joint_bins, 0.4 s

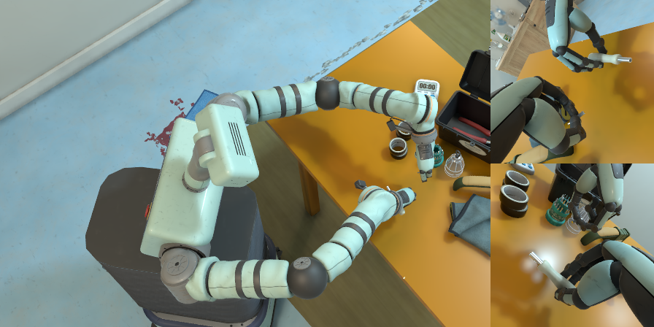R joints 128 31 -105 79 -97 41 -143, 624 98 800, -9 11 -99, 81 58 -1, 11, tips 13 24 105, 20 47 106, 5 48 106. L joints 80 47 -25 71 115 -103 -13, 680 188 821, 7 4 -100, -29 96 2, 0, tips 15 -32 90, 17 -43 92, 5 -38 53. Torso joints 79. Camera 590 -672 2479, -21 44 -87, 97 18 -14

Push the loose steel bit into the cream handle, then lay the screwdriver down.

120 132 145 118 156 142 139 0 128 128 128 128 128 128 128 128 128 117 148 129 184 99 145 168 0 128 128 128 128 128 128 128 128 128 128
